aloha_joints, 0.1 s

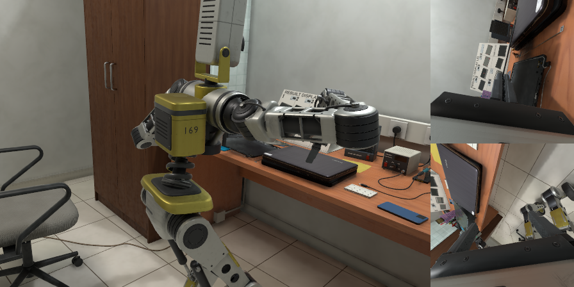R joints 129 78 -119 138 -71 58 93, 331 -170 976, 20 51 -84, -55 -65 -53, 110. L joints -30 38 24 108 -57 20 11, 437 406 853, 97 -24 -8, -8 0 -100, 3. Torso joints 344. Base. Camera -523 -1016 1320, 48 83 -29, 87 -49 4
[-0.524, 0.663, 0.414, 1.891, -0.998, 0.357, 0.189, 0.02, 2.257, 1.358, -2.074, 2.400, -1.237, 1.015, 1.630, 1.00, 0.344, 0.000, 0.000, 0.000]

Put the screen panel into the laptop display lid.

[-0.508, 0.668, 0.502, 1.804, -0.966, 0.472, 0.175, 0.00, 2.275, 1.358, -2.095, 2.396, -1.213, 1.009, 2.051, 1.00, 0.344, 0.000, 0.000, 0.000]
